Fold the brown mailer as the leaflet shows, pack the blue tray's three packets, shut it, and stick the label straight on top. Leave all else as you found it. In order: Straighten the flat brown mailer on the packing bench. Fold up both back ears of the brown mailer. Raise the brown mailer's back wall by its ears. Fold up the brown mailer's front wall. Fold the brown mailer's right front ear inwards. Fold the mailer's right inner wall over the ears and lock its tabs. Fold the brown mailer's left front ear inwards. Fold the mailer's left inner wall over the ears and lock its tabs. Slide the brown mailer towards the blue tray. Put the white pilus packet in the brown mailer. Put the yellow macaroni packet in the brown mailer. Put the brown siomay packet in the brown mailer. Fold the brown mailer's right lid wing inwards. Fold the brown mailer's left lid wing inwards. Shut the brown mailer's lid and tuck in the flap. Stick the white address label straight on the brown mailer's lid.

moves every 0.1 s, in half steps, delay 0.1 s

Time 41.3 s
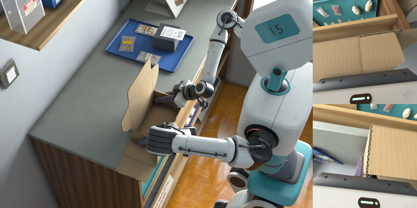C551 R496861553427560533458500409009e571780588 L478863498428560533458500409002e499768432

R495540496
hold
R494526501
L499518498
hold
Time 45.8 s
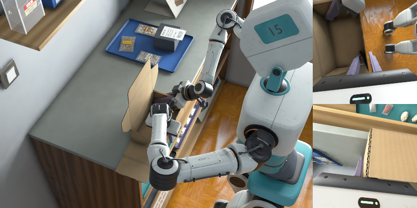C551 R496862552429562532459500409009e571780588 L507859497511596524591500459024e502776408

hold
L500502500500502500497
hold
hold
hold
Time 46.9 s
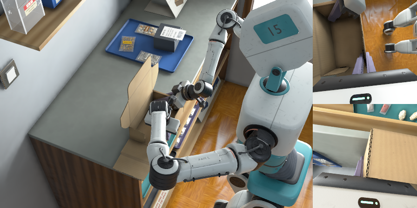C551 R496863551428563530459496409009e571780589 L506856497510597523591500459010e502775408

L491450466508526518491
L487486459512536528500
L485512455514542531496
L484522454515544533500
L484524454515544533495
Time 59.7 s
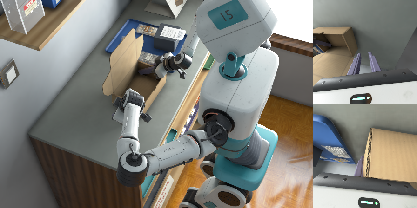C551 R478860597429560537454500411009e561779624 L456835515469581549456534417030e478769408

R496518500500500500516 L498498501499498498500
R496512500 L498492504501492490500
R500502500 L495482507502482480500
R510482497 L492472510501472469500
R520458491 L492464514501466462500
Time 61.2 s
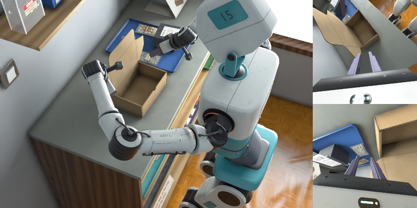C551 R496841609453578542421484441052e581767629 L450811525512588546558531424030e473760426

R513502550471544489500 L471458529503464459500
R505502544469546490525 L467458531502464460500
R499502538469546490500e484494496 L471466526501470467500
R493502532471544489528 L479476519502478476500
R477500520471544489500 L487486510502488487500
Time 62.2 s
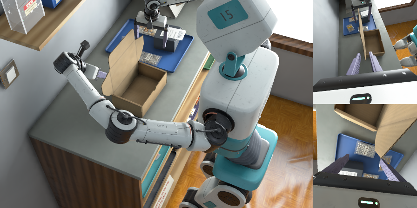C551 R489841624497600508405495530124e566769625 L441799534529578556589500454034e469760440

R481498499490514499500
R494500501
hold
hold
hold
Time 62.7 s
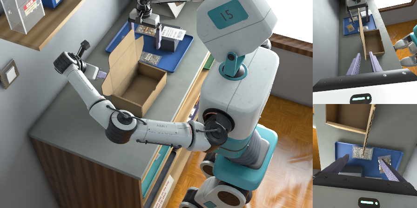C551 R484841624500600499409500542124e559770622 L441798534529578556589500454034e469760440

hold
R502498499
L502500499
hold
hold
hold
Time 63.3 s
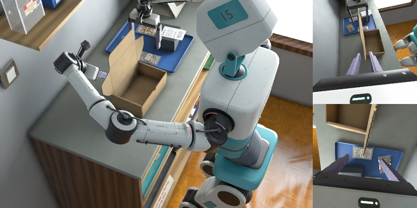C551 R484841624500600500409500542124e560770622 L441799534529578556589500454034e469760440

R502500499499508503493
R503500498499518505489
R503500498497526506500
R503500498498530508485
R505500497496532509500
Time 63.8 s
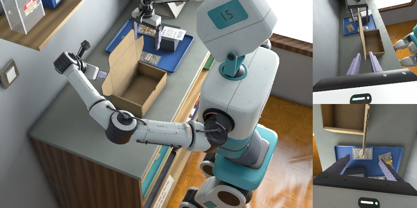C551 R485841623496600499417497555109e562770623 L441798534529578556589500454034e469760440

R505502497496534509495
R506502499496534509500
R506500499496532509496e528492509
R505500497496532509500
R505500497496534509496
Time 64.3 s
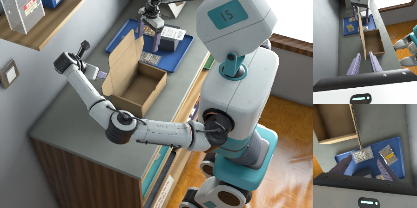C551 R486841623486599499439492579100e570770627 L441799534529578556589500453034e469760440

R506502499496534509500
R506502499496532509495
R504500500496532509500
R506500499496534509496
R506500499496534509500
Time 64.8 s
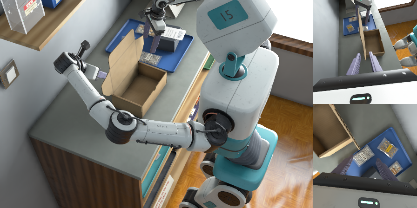C551 R488842622477597501468491594087e577770629 L441798534529578556589500453034e469760440

R506500499494532510495
R504500500496532509500
R505500501496534509496
R507500500496534509500 L499500498
R507502500496534509494
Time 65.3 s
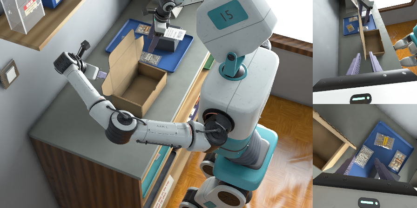C551 R489842622469595506500493600078e583770630 L441799534529578556589500453034e469760440

R506502499496532509500e514494501
R507500500496532509500
R507498500497534511500
R507506500496532509500
R505536501497524506500
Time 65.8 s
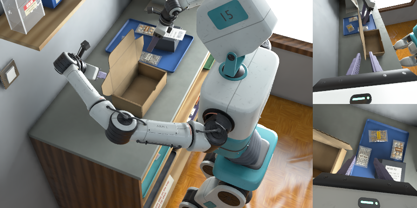C551 R491842622463592514532498595072e588770631 L441798534529578556589500453034e469760440

R503568501499516503500
R502582499
R499578498e485520502
R500562500
R500544500498500501478
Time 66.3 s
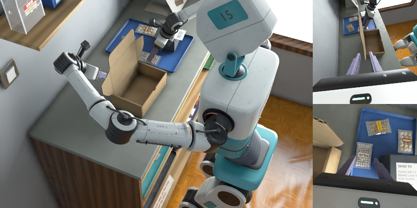C551 R492860622463591517541500591072e586775632 L441799534529578556589500454034e469760440

R497524495
R497508490
R497504490 L500500500
R497502495
R500502500502500499500
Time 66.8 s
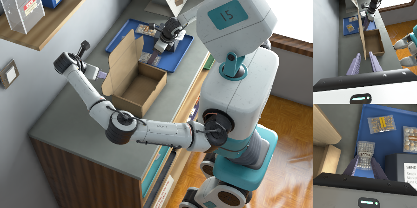C551 R491864621463591516541501591050e584777632 L441798534529578556589500454034e469760440

R501502502502500499490
R502502499500500500490
R501502502500500500490
R499502503500500500490
R499502503500500500496
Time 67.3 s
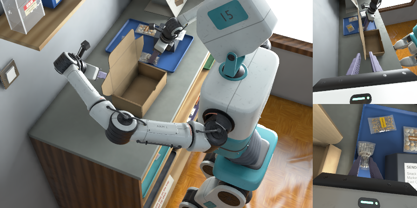C551 R491864621463591517541500591030e584777632 L441798534529578556589500454034e469760440

hold
R501502502
hold
hold
hold
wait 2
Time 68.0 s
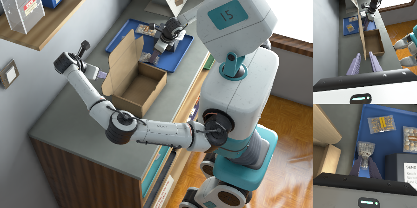C551 R491864621462591516541501591027e584777632 L441798534529578556589500454034e469760440

R498484501
R498462501
R498430501502500499500
R501408497e514466496
R500398493e512458493
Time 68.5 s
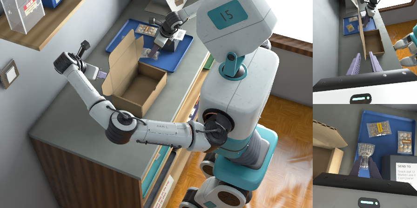C551 R491853621463591517541500591027e586775632 L441798534529578556589500454034e469760440

R499400482
R497422451500502500500
R496450421
R496478403500502500500
R494496395499504498500e445466477
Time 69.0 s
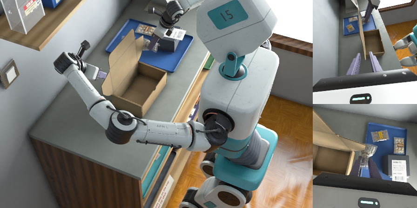C551 R491833611463591517542500591027e585765629 L441798534529578556589500453034e469760440

R489502395e433466470
R485502395500502500500e428470464
R480504396500502500500e421476456
R473504398498504501500e416480447
R463502401e416484440
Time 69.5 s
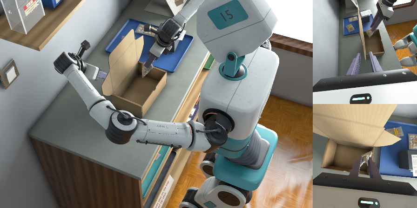C551 R487833579464591519545499589027e565756620 L441798534529578556589500453034e469760440

R458504401500502500500e418486432
R457518407500502500500
R460534417498502501500
R474564448
R489590477
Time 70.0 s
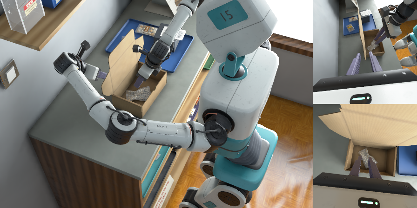C551 R476839554464591520548500588027e543755601 L441798533529578556589500454034e469760440

R496598493
R500592500e477544493
R501572502e483536494
R501550502e489526497
R500526500
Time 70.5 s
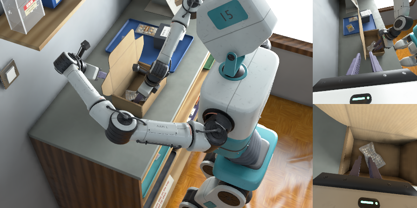C551 R475862553464591520548500588027e535767598 L441798534529578556589500454034e469760440

R500510500
hold
hold
R501502502499500498540
R501500502500500500540
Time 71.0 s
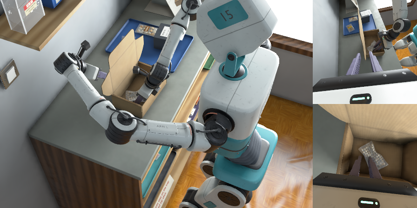C551 R475864552464591519547500588027e534769597 L441798534529578556589500454034e469760440

R501500502500500500540
R501500502500500500533
hold
hold
hold
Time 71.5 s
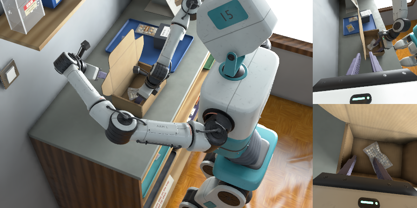C551 R475864552464591519547500588072e534769597 L441798534529578556589500454034e469760440

hold
hold
hold
R498498501
R498476501
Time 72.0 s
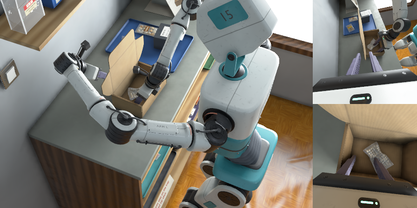C551 R475864553464591519547500588072e534769597 L441798534529578556589500454034e469760440

R500448500
R502420499
R502406503
R510410524
R519428549502496499500e553460539
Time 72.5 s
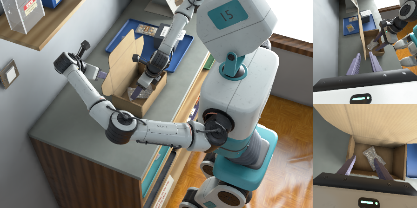C551 R476845553464591519547500588072e538761599 L441798534529578556589500453034e469760440

R530460571500492500500e567476556
R537488587499492498500
R540500595499492498500
R541502597502492499500
R541502597502492499500
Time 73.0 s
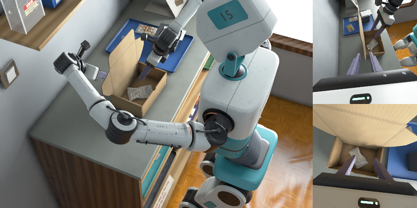C551 R485838575463591516541501591072e558757616 L441798534529578556589500454034e469760440

R540502595500492500500
R540502595500492500500e596524541
R541502597502494499504e593524531
R541502594502494499500e591530525
R538502596502492499513e585534518
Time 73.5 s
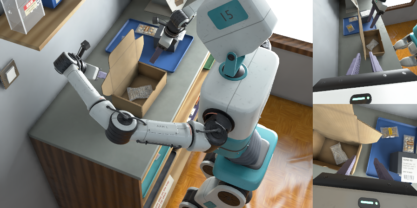C551 R495838599461591514534500594072e584764629 L441798534529578556589500453034e469760440

R524502600502490499500e569528511
R505504599500490500512
R473504592500490500500
R446504582502490499510
R423502566502490499500
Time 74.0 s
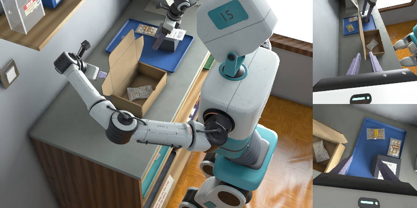C551 R498839626460591510526501597096e599772632 L441798534529578556589500454034e469760440

R411502554502492499511
R406502548503492501500
R405500547501492502507
R405500547501492502500e398508472
R406502546503492501500
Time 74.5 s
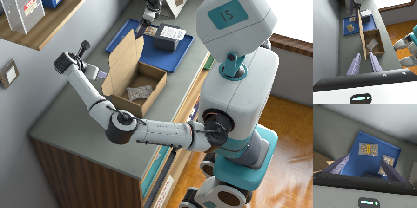C551 R473840643461592506516501599124e576772629 L441798534529578556589500454034e469760440

R420502538503494501500
R440502528501496502500
R467500515
R488500503
hold
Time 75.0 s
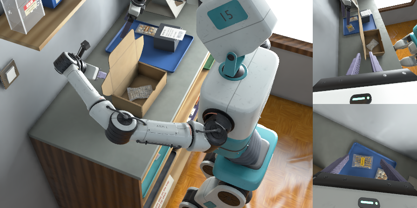C551 R457840651460592504512501599124e554777620 L441798534529578556589500454034e469760440

hold
hold
hold
R512514497500498500500
R522530494
R519556496
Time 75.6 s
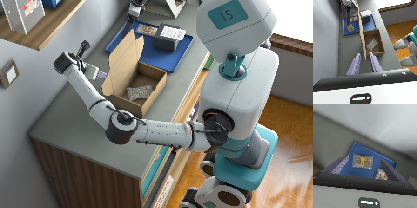C551 R458841651460591504511500599124e555777621 L441798533529578556589500454034e469760440

R505576497
R500578500
R500564500
R500550500
R500538500
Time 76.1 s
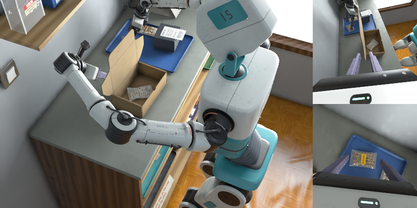C551 R460858650460592504511500599124e557785623 L441799534529578556589500454034e469760440

R500520500
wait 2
R500500500500500500460
R500500500500500500460
R500500500500500500460
hold
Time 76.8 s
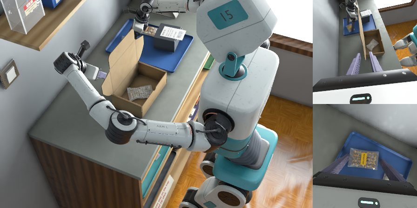C551 R460864650460591504511500599124e557788622 L441798534529578556589500454034e469760440

R500500500
R500500500500500500490
R500500500500500500497
hold
hold
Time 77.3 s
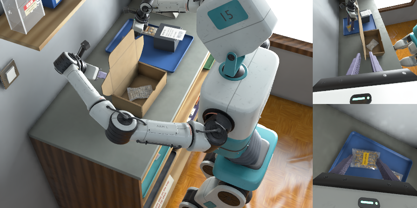C551 R460864650460591504511500599096e557787622 L441798534529578556589500454034e469760440

hold
hold
hold
R500500500500500500490
R500500500500500500490
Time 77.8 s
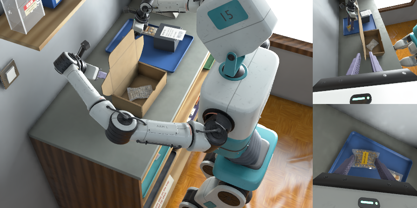C551 R460864650460591504511500599073e557787622 L441798534529578556589500454034e469760440

R500502500500500500490
R500502500500500500490
R500500500502500499490
R500500500502500499490
R500500500500500500490
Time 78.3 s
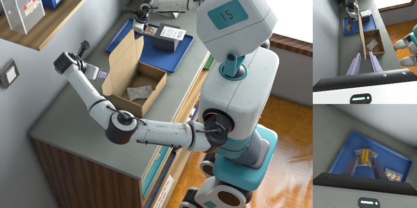C551 R460864650460591505511500599053e557787622 L441798534529578556589500454034e469760440

hold
R500500500500500500497
hold
hold
hold
hold
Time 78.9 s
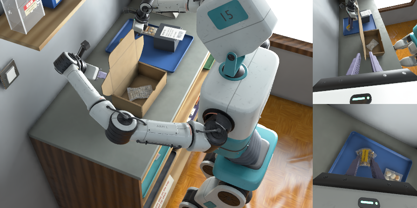C551 R460864650460591505511500599040e557787622 L441798534529578556589500454034e469760440

hold
R500482500
R500460500
R500430500
R502410499
R513402495500502500500
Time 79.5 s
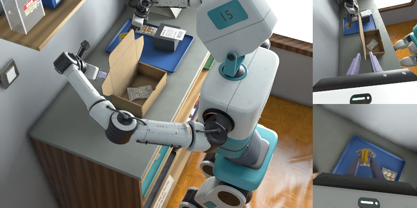C551 R460853650460591505511500599040e558783623 L441798534529578556589500453034e469760440

R530408485e542442512
R557434471500506500500
R580466458500510500500
R593490453499510498500
R592500448497510499500
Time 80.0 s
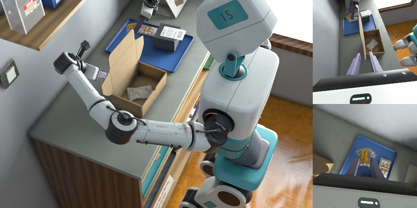C551 R472836644459591507516499599040e573770628 L441798534529578556589500453034e469760440

R583504435497512499500
R570504422499512498500
R540504409499512498500e522486498
R510504402499514498500e482476492
R484504398499512498500e448472486
